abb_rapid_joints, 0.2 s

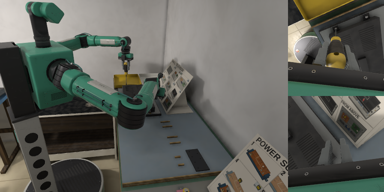R joints 62 79 -71 119 -109 40 14, 587 -348 138, 62 36 -70, 50 -87 0, 18. L joints 94 25 -88 86 -86 93 89, 638 80 204, 1 -1 -100, 46 -89 1, 33. Torso joints 648. Base. Camera -192 -1115 684, 58 68 -45, 77 -64 3
T_ROB_R: MoveAbsJ [62.5,79.1,-71.3,118.9,-108.8,40.1,14.4], vmax, fine, tool0;
T_ROB_R: g_MoveTo 18.0;
T_ROB_L: MoveAbsJ [94.4,24.7,-88.1,86.5,-86.5,93.3,89.5], vmax, fine, tool0;
T_ROB_L: g_MoveTo 32.6;
Set_torso [648.2];
Set_base [0.0,0.0,0.0];

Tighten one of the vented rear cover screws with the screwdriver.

T_ROB_L: MoveAbsJ [94.7,24.8,-88.5,86.8,-86.4,93.2,120.6], vmax, fine, tool0;
T_ROB_L: g_MoveTo 0.0;
